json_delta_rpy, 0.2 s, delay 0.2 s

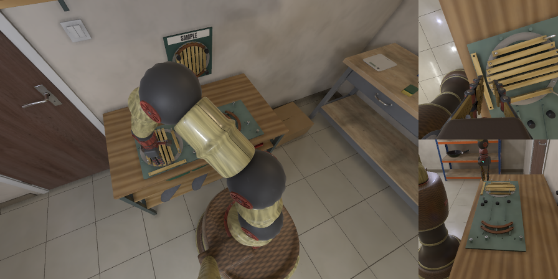R 487 251 97, 1 0 -100, 96 -26 1, 23. Camera 39 167 938, 46 -21 -86, -41 -91 0

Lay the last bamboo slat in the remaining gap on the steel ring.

{"arm": {"position": {"x": -6.3, "y": 2.4, "z": -5.7}, "rotation": {"roll": -0.1, "pitch": 0.0, "yaw": 4.5}}}
